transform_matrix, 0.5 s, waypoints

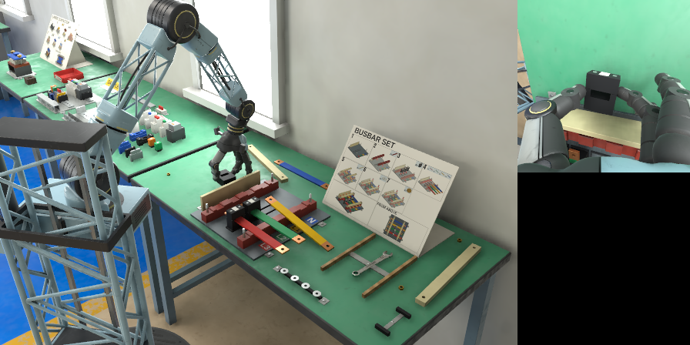R 558 -240 60, -10 24 -97, 81 -55 -21, 51, tips 0 -43 175, 30 95 176, 0 32 178, -30 95 176. Base. Camera -1123 -823 1066, 84 23 -49, 24 -97 -4
matrix: 0.580 0.809 -0.096 0.558 0.802 -0.547 0.238 -0.240 0.140 -0.215 -0.967 0.060; gripper: 0.051; thumb: 0.000 -0.043 0.175; index: 0.030 0.095 0.176; middle: 0.000 0.032 0.178; ring: -0.030 0.095 0.176
base: 0.000 0.000 0.000

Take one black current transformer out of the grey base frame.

matrix: 0.581 0.809 -0.090 0.558 0.801 -0.548 0.239 -0.240 0.144 -0.211 -0.967 0.043; gripper: 0.037; thumb: 0.000 -0.018 0.170; middle: 0.000 -0.006 0.163
